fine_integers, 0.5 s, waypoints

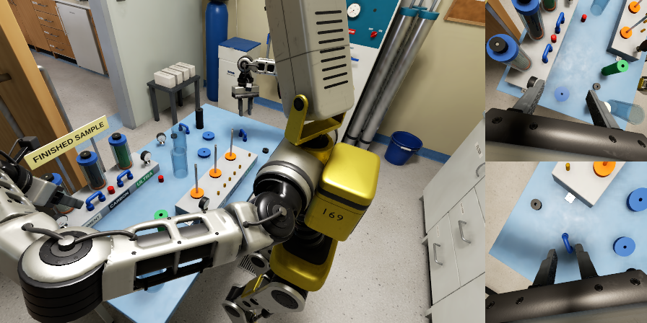R 399 -400 147, -17 15 -97, 65 76 0, 32. L 511 341 224, 8 -46 -88, -98 -17 0, 72. Base. Camera -17 498 717, 31 -69 -66, -88 -47 8
39905,-39964,14703,-10171,-27468,-1211,3195,51125,34106,22420,21274,-17853,5325,7200,0,0,0

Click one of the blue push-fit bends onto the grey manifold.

40157,-40854,6981,-8530,-27827,-1002,3195,51111,34105,22405,21272,-17853,5320,7200,-10,2,-1
